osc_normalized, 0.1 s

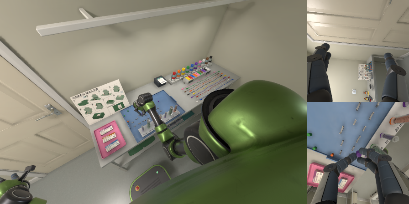R 539 -206 151, -5 -4 -100, -81 -58 6, 1, tips 0 -10 144, 12 11 147, -12 4 144. L 467 483 388, 83 56 0, 0 0 -100, 126, tips 0 75 145, 12 -74 147, -12 -74 147. Base. Head -33 52. Camera 96 -41 899, 52 -34 -78, -55 -84 0

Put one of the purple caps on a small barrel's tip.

[-0.114, 0.058, -0.003, 0.000, 0.000, 0.000, 1.00, 0.000, 0.000, 0.000, 0.000, 0.000, 0.000, 0.000, 0.000, 0.000, 0.000, 0.000, 0.000, 0.000, 0.000, 0.000, -1.00, 0.000, 0.000, 0.000, 0.000, 0.000, 0.000, 0.000, 0.000, 0.000, 0.000, 0.000, 0.000, 0.000, 0.000]
